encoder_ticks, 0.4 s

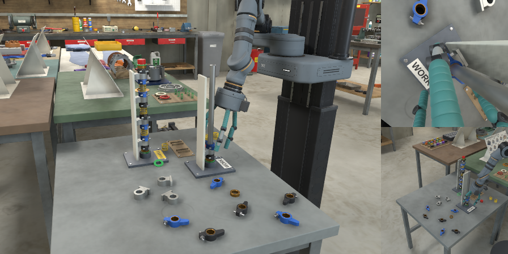R joints 79 -121 63 93 -57 18 -5, 480 114 86, 32 0 -95, 95 3 32, 96. Torso joints 811. Base. Camera 1078 985 529, -47 -82 -34, -87 49 1
2942,674,2769,3106,1402,2252,1996,96,811,0,0,2048

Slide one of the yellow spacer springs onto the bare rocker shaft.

2886,720,2712,3170,1456,2253,1960,96,811,0,0,2048
